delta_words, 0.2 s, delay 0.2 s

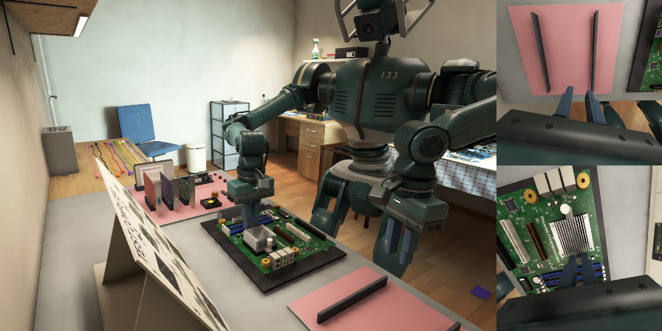R 9 366 651, 1 100 -1, -85 0 -52, 11. L 279 311 452, 1 100 0, -29 0 96, 24. Base. Camera 443, 0 31 95, 100 -1 0

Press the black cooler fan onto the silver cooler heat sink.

R near 1 tipaway 0 open 11 L down 1 B500500500
